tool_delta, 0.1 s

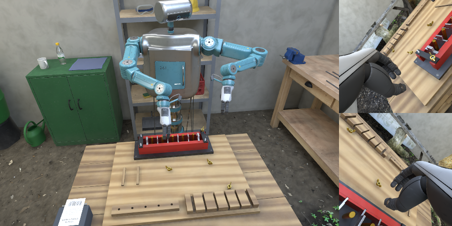R -35 689 837, -5 100 0, 4 0 -100, 30, tips 15 24 124, 21 69 125, 4 70 125. L 275 659 986, 0 100 0, 14 0 99, 23, tips 15 -28 124, 22 -66 125, 5 -67 125. Base. Camera 1716, -2 56 83, 100 3 0

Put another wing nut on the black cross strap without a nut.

R500500500500500500500t500500500i500500500m500500500 L500500500500500500501t500500500i500500500m500500500 B501550426
